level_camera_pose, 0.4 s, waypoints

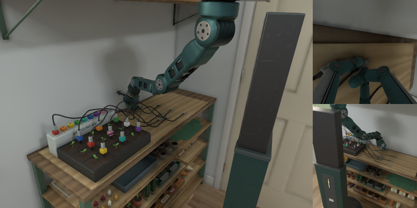R -119 595 1290, 14 76 64, 84 -44 33, 16, tips 0 -14 154, -19 -11 116, -11 7 150. Base. Camera 1476, 1 41 91, 100 -3 0
R470649573514576564584456533016t500500500i500500500m500500500 B500500500

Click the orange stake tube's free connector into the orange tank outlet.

R470649573514576564584456533001t500521490i500500485m522487483
